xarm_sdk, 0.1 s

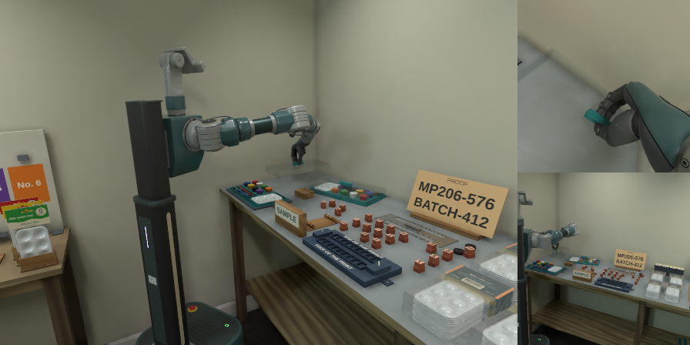R 681 -198 105, 1 0 -100, 49 87 0, 9, tips 15 36 124, 23 59 125, 6 59 124, -10 40 58, -21 40 53. Base. Camera -798 -968 488, 79 55 -25, 56 -83 -4
arm.set_servo_cartesian([681.0, -197.8, 104.7, 180.0, 0.4, 150.4])
arm.set_gripper_position(78)
arm.move_thumb(15.4, 35.6, 123.7)
arm.move_index(23.2, 59.5, 124.6)
arm.move_middle(5.6, 59.2, 124.5)
arm.move_ring(-9.8, 40.1, 58.4)
arm.move_little(-21.3, 40.1, 52.9)
base.move(0.0, 0.0, 0.0)

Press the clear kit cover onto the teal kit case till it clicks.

arm.set_servo_cartesian([625.9, -189.9, 110.1, 180.0, 0.0, 150.5])
arm.set_gripper_position(0)
arm.move_thumb(17.5, 54.7, 116.1)
arm.move_index(21.8, 50.2, 121.1)
arm.move_middle(5.3, 50.3, 120.7)
arm.move_ring(-9.9, 40.9, 56.8)
arm.move_little(-21.1, 40.6, 52.1)
